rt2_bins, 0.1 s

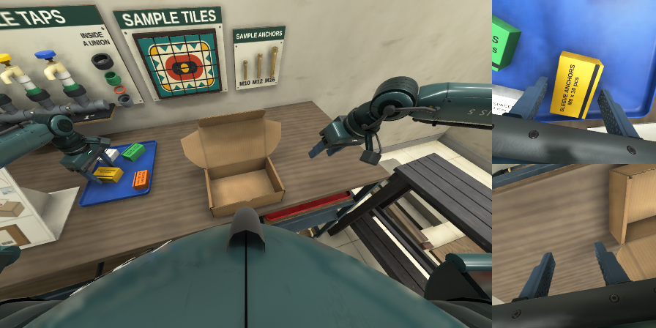R 445 -225 963, 26 22 -94, -27 95 14, 55. L 469 519 835, 0 1 -100, -100 5 0, 69. Base. Head 0 50. Camera 107 0 1313, 64 0 -77, 0 -100 0

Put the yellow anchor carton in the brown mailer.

0 128 128 128 128 128 128 127 128 128 126 128 128 128 102 128 128 128 128 128
